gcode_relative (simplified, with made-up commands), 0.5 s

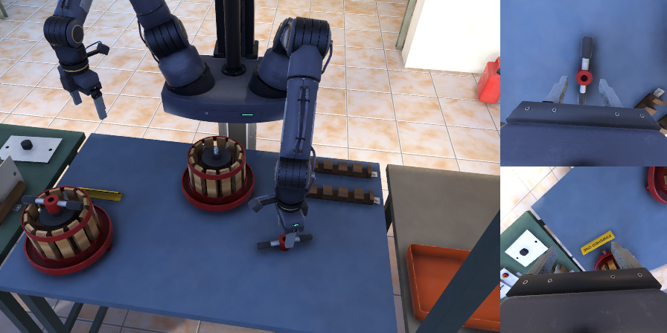R 342 -372 248, 0 0 -100, 56 83 0, 100. L 606 183 62, 0 0 -100, -96 -26 0, 58. Base. Camera 1242 119 931, -71 -3 -70, -5 100 0

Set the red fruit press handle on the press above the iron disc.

T2 G91 G1 X-1.0 Y1.7 Z-36.1 A0.5 B-0.2 C0.0 S17.7
